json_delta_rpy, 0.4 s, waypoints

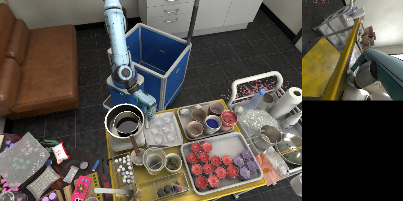R 570 410 893, 53 27 -80, -50 87 -4, 4, tips 18 40 148, 19 70 149, 7 53 81, -12 48 72, -25 47 65. Camera 979 690 1784, -48 -29 -83, -53 85 0

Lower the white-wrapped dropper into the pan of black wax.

{"arm": {"position": {"x": -3.9, "y": -4.2, "z": 7.4}, "rotation": {"roll": -0.1, "pitch": 0.2, "yaw": 0.0}, "grip": 0.00, "thumb": {"thumb_x": 0.9, "thumb_y": 8.8, "thumb_z": -2.8}, "index": {"index_x": 0.7, "index_y": -8.2, "index_z": -2.4}, "middle": {"middle_x": 0.0, "middle_y": 0.1, "middle_z": -4.2}, "ring": {"ring_x": 0.0, "ring_y": 1.4, "ring_z": -3.9}, "little": {"little_x": -0.1, "little_y": 1.2, "little_z": -3.5}}}
